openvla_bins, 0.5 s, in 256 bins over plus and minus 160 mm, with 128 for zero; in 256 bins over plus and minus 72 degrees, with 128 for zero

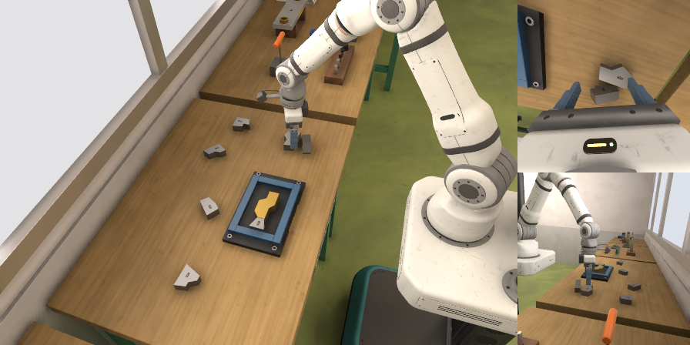R 104 -118 1215, 7 66 74, -3 -74 67, 89. Camera 1720, -7 -66 -75

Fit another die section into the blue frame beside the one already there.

134 125 147 130 148 150 205
